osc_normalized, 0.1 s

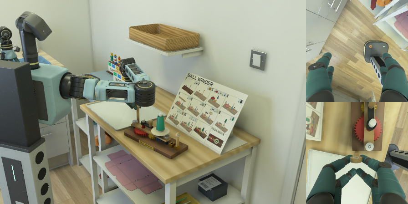R 357 -360 926, -7 -18 -98, -91 41 -1, 11, tips 19 -15 131, 19 12 131, -19 5 131, -19 -8 131. L 302 370 1046, 0 0 -100, 0 -100 0, 112, tips 19 66 131, 19 -66 131, -19 -66 131, -19 66 131. Base. Camera -1065 -976 1620, 86 31 -40, 34 -94 0

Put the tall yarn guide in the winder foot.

[-0.005, -0.054, 0.033, 0.000, 0.000, 0.000, 1.00, 0.000, 0.000, 0.000, 0.000, 0.000, 0.000, 0.000, 0.000, 0.000, 0.000, 0.000, 0.000, 0.000, 0.000, 0.000, 0.000, 0.000, 0.000, -1.00, 0.000, 0.000, 0.000, 0.000, 0.000, 0.000, 0.000, 0.000, 0.000, 0.000, 0.000, 0.000, 0.000, 0.000, 0.000]
